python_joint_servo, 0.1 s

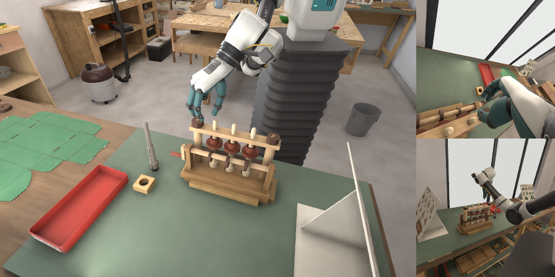R joints 36 17 87 -18 -98 47, 543 -434 278, 3 -3 -100, 48 -87 4, 27, tips 15 27 124, 23 69 125, 6 68 125, -10 40 66, -21 39 60. Torso joints 447. Base. Camera 1037 -431 607, -76 0 -65, -1 100 1
arm.servo_j([0.634, 0.289, 1.510, -0.310, -1.717, 0.828])
arm.gripper.move(0.027)
arm.move_thumb(0.015, 0.027, 0.124)
arm.move_index(0.023, 0.069, 0.125)
arm.move_middle(0.006, 0.068, 0.125)
arm.move_ring(-0.010, 0.040, 0.066)
arm.move_little(-0.021, 0.039, 0.060)
torso.move(0.447)
base.move(0.000, 0.000, 0.000)

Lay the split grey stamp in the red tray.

arm.servo_j([0.559, 0.470, 1.532, -0.096, -1.620, 0.795])
arm.gripper.move(0.030)
arm.move_thumb(0.015, 0.025, 0.124)
arm.move_middle(0.006, 0.069, 0.125)
